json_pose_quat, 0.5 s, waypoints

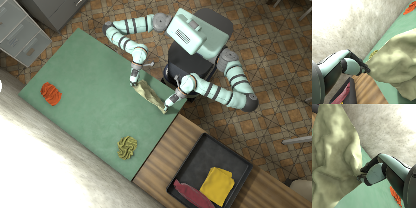R 570 -138 112, 23 5 -97, 95 20 24, 0, tips 12 27 104, 17 37 103, 4 35 104. L 590 93 178, 30 -6 -95, -93 20 -30, 0, tips 10 -44 102, 17 -33 102, 2 -44 106. Base. Camera 823 202 1245, -20 -15 -97, -57 82 -1
{"right": {"position": [0.570, -0.138, 0.112], "rotation": [0.076, 0.626, 0.770, 0.093], "gripper": 0.000, "thumb": [0.012, 0.027, 0.104], "index": [0.017, 0.037, 0.103], "middle": [0.004, 0.035, 0.104]}, "left": {"position": [0.590, 0.093, 0.178], "rotation": [0.097, -0.622, 0.768, -0.119], "gripper": 0.000, "thumb": [0.010, -0.044, 0.102], "index": [0.017, -0.033, 0.102], "middle": [0.002, -0.044, 0.106]}, "base": [0.000, 0.000, 0.000]}

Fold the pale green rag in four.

{"right": {"position": [0.600, -0.138, 0.091], "rotation": [0.067, 0.635, 0.765, 0.083], "thumb": [0.016, 0.059, 0.088], "index": [0.014, 0.017, 0.091], "middle": [0.004, 0.027, 0.098]}, "left": {"position": [0.630, 0.093, 0.147], "rotation": [0.088, -0.630, 0.764, -0.107], "thumb": [0.017, -0.070, 0.085], "index": [0.015, -0.018, 0.092], "middle": [0.005, -0.031, 0.098]}, "base": [0.000, 0.001, 0.000]}
